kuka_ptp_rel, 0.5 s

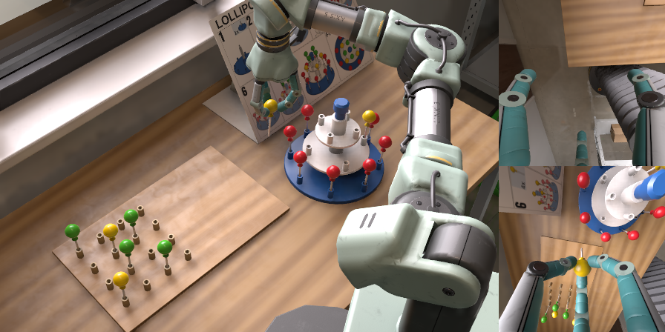R joints 97 89 -88 92 -132 122 8, 355 -600 974, 0 0 -100, -67 74 0, 20, tips 0 -17 146, 16 9 146, -16 10 146. L joints 115 41 -89 113 -108 122 -59, 414 180 1103, 0 0 -100, 0 -100 0, 142, tips 0 82 147, 71 -41 147, -71 -41 147. Torso joints 339. Base. Camera 87 348 1887, 21 -64 -74, -95 -31 0

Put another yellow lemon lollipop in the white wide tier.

R: PTP_REL {A1 -1.71, A2 6.04, A3 4.93, A4 -13.19, A5 -6.50, A6 4.73, A7 -14.95}
R: GRIP(5.0)
L: PTP_REL {A1 -0.03, A2 0.00, A3 -0.06, A4 -0.13, A5 -0.03, A6 -0.02, A7 -0.13}
